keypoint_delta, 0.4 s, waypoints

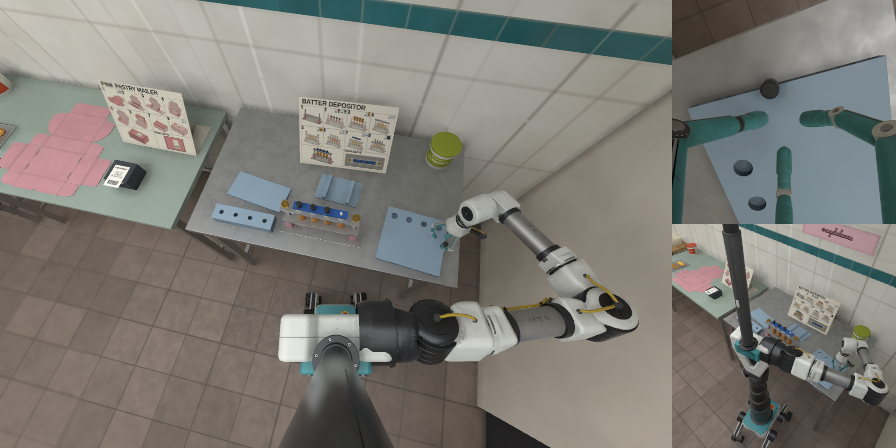R 421 1017 327, 0 100 -1, -89 -1 -47, 35, tips 0 -24 200, 21 12 199, -21 12 200. Base. Head 0 69. Camera 1096, -1 93 36, 100 1 0

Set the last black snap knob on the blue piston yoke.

R536515494505499501497499497t500500500i500500501m500500500 B500500500
